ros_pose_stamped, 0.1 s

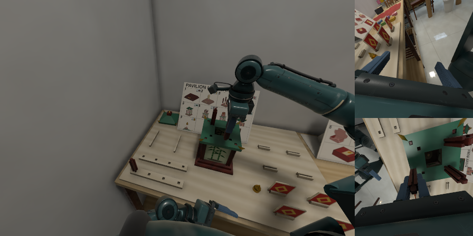R 402 -296 273, 0 0 -100, 86 -52 0, 18. L 163 -195 58, -44 -81 -39, -60 58 -55, 110. Base. Camera 112 -23 590, 76 -20 -62, -26 -97 0
right_pose: {position: {x: 0.4020, y: -0.2959, z: 0.2727}, orientation: {x: -0.871, y: -0.491, z: 0.001, w: 0.001}}
right_gripper: {position: 0.0176}
left_pose: {position: {x: 0.1626, y: -0.1946, z: 0.0585}, orientation: {x: 0.183, y: -0.813, z: 0.418, w: 0.362}}
left_gripper: {position: 0.1100}
base: {forward: 0.0000, left: 0.0000, turn_left: 0.000}

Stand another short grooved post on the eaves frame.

right_pose: {position: {x: 0.4117, y: -0.3260, z: 0.2631}, orientation: {x: -0.871, y: -0.490, z: 0.001, w: -0.001}}
right_gripper: {position: 0.0000}
left_pose: {position: {x: 0.1627, y: -0.1945, z: 0.0584}, orientation: {x: 0.183, y: -0.813, z: 0.418, w: 0.362}}
